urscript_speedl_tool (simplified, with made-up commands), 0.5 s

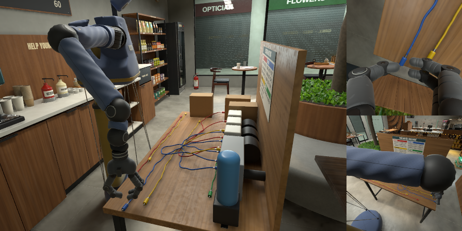R -226 585 693, -1 100 -6, 100 1 3, 19, tips 0 -22 158, 15 20 160, -15 20 160. Base. Camera 637, -2 34 94, 100 5 0

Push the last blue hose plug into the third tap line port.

speedl(in_tool([0.001, 0.000, 0.012, 0.00, 0.00, 0.00]), a=5)
rq_move(222)
set_thumb([0.000, 0.000, 0.000])
set_index([0.000, 0.000, 0.000])
set_middle([0.000, 0.000, 0.000])
set_base([0.000, 0.000, 0.000])
